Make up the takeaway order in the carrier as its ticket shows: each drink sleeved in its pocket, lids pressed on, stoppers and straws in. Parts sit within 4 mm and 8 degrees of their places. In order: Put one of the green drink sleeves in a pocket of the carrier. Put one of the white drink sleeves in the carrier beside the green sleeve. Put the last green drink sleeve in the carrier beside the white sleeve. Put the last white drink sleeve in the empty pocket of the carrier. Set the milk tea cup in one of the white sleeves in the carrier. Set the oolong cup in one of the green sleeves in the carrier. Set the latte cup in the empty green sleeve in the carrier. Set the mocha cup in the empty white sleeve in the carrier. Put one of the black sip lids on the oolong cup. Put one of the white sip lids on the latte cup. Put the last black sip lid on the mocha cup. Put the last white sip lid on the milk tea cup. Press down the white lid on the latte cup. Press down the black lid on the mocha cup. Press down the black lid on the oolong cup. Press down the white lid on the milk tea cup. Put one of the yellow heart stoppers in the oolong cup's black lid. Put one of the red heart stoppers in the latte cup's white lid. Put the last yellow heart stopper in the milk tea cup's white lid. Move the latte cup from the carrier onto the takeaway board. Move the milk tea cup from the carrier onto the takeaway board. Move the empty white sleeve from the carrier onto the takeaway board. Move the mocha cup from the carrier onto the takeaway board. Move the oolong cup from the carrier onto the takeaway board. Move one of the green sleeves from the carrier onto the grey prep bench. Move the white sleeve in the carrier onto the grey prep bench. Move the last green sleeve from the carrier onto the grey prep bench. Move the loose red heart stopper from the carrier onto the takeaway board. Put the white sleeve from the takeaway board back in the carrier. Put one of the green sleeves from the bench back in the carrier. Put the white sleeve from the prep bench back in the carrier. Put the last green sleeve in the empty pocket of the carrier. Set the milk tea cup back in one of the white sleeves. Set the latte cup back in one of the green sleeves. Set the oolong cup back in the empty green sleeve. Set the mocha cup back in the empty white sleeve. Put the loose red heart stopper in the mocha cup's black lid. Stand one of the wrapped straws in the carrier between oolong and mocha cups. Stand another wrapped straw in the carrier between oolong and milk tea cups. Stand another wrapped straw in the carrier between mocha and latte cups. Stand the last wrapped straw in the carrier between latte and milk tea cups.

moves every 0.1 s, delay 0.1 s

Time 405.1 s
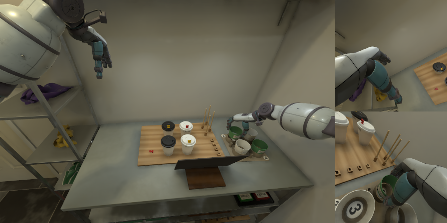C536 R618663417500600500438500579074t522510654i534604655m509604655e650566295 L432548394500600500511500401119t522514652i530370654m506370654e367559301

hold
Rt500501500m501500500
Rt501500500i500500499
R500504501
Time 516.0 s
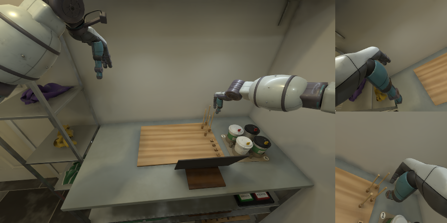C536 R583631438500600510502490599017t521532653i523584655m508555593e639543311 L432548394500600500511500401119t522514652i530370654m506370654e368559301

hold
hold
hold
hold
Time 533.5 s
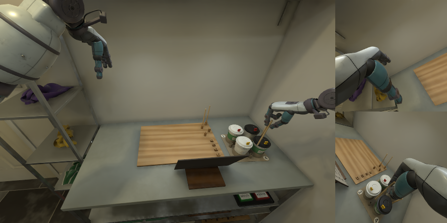C536 R634616382495599509448490585000t521544653i525567655m509555583e672550246 L432548394500600500511500401119t522514652i530370654m506370654e367559301

R501509502
R500511502
R500522500
R501534499
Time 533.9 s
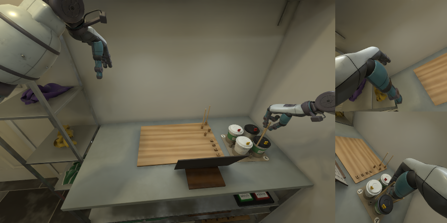C536 R634619382495599509448489585000t521544653i525567655m509555583e671549247 L432548394500600500511500401119t522514652i530370654m506370654e367559301

R501534500
R500527500
R500515500
Rm500500501
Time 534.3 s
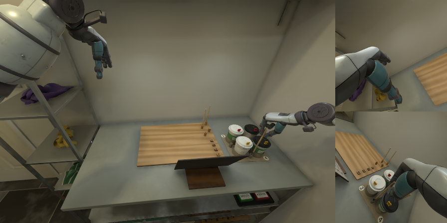C536 R634633382494599509448490585000t521544653i525567655m509555583e671550250 L432548394500600500511500401119t522514652i530370654m506370654e367559301

hold
hold
hold
hold
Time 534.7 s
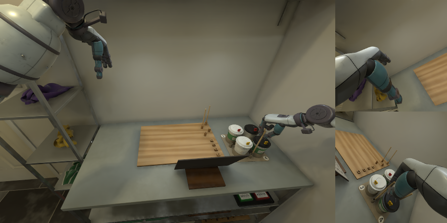C536 R634635382495599509448489585000t521544653i525567655m509555584e671550250 L432548394500600500511500401119t522514652i530370654m506370654e367559301

R499503501
R498505501
R499506500
R500506500
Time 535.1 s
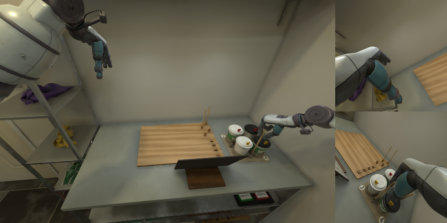C536 R634636382495599509448490585000t521544653i525567655m509555584e671550251 L432548394500600500511500401119t522514652i530370654m506370654e367559301

R500508500
R500511500
R500514500
R500516500
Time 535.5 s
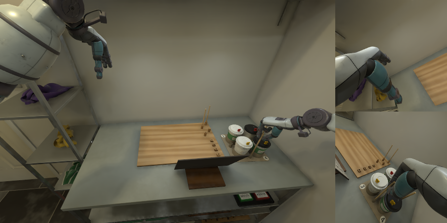C536 R634640382495599509448490585000t521544653i525567655m509555584e671550252 L432548394500600500511500401119t522514652i530370654m506370654e367559301

R500514500
R500511500
R500505500
hold
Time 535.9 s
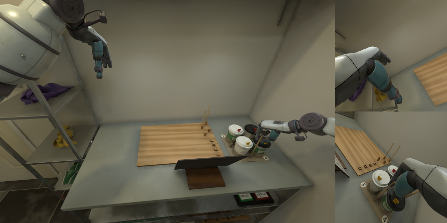C536 R634646383495599509448490585000t521544653i525567655m509555584e670550254 L432548394500600500511500401119t522514652i530370654m506370654e367559301

hold
hold
R500501500t501503500
Rt500501500i500499500
R500501500t500499500i500501500
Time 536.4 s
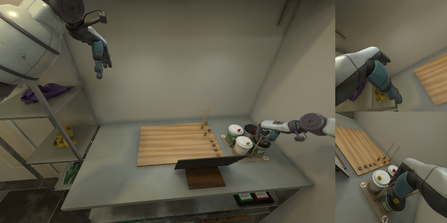C536 R634646383495599509448489585000t521544653i525567655m509555584e670550254 L432548394500600500511500401119t522514652i530370654m506370654e367559301

R500499500
R500489500i500501500
R500478500t500499500i500501500
R499469501t500497500i499503500
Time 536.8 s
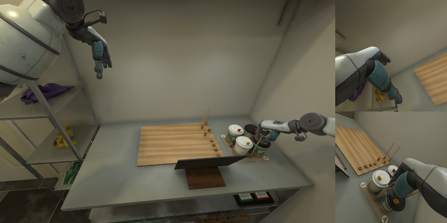C536 R634644382494599509448490585000t521543653i525569655m509555584e670550254 L432548394500600500511500401119t522514652i530370654m506370654e367559301

R496466504500501500500t500493500i499508500m500500503
R490474514500503500500t500490500i498512500m500500506
R482485526500506500500t500489500i498513499m500500506
R473493538500508500500t500493500m500499504e491491536
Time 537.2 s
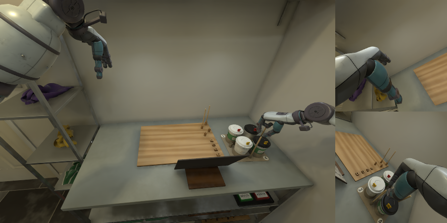C536 R632631386495599510450489586008t521537653i524576655m509555587e670549253 L432548394500600500511500401119t522514652i530370654m506370654e367559302

R469496545500509500500t501498500m500500503e487487544
R467496547500509500500
R467499545500510499500
R467498545501510499500t500501500m500500501
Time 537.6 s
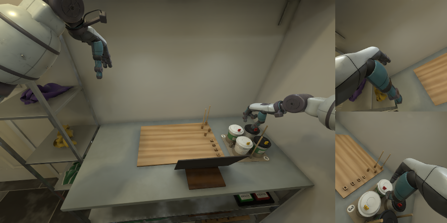C536 R619629402495599509462490592018t521531653i523585654m509554592e665545270 L432548393500600500511500401119t522514652i530370654m506370654e367559301

R467498545501510500500
R467499546500510500500e470489549
R467499547500510499500e467490548
R467497547501510499500e465493546
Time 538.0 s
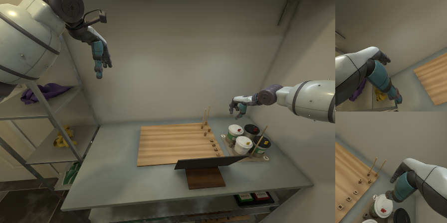C536 R605628423496600509476490597018t522531653i523585654m509554593e654541292 L432548394499600500511500401119t522514652i530370654m506370654e367559301

R467500545501510499500e463497545
R467499546501510499500e460498544
R468500545501509499500e457501542
R471502541501508499500e458503537
